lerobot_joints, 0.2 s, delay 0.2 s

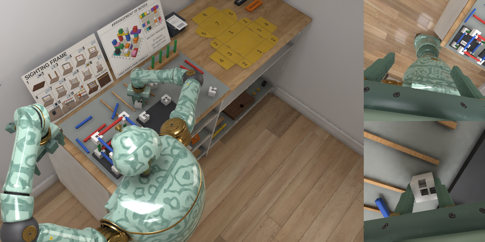R joints 70 81 -88 92 108 -79 106, 389 -520 44, 0 0 -100, -95 -32 0, 38. L joints 153 27 -97 88 -94 143 -169, 326 123 556, -1 0 -100, 0 -100 0, 110. Torso joints 378. Base. Camera -213 461 1612, 19 -53 -83, -89 -45 9
{"right_j1.pos": 70.4, "right_j2.pos": 81.1, "right_j3.pos": -88.5, "right_j4.pos": 91.9, "right_j5.pos": 107.8, "right_j6.pos": -79.2, "right_j7.pos": 105.7, "right_grip.pos": 34, "left_j1.pos": 152.9, "left_j2.pos": 27.3, "left_j3.pos": -96.6, "left_j4.pos": 88.0, "left_j5.pos": -93.9, "left_j6.pos": 143.2, "left_j7.pos": -168.6, "left_grip.pos": 100, "t1.pos": 377.9, "forward.pos": 0.0, "left.pos": 0.0, "turn_left.pos": 0.0}

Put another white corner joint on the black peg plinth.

{"right_j1.pos": 73.1, "right_j2.pos": 89.5, "right_j3.pos": -85.2, "right_j4.pos": 105.1, "right_j5.pos": 110.6, "right_j6.pos": -87.0, "right_j7.pos": 98.6, "right_grip.pos": 25, "left_j1.pos": 152.9, "left_j2.pos": 27.3, "left_j3.pos": -96.6, "left_j4.pos": 88.0, "left_j5.pos": -93.9, "left_j6.pos": 143.2, "left_j7.pos": -168.6, "left_grip.pos": 100, "t1.pos": 378.0, "forward.pos": 0.0, "left.pos": -0.1, "turn_left.pos": 0.0}
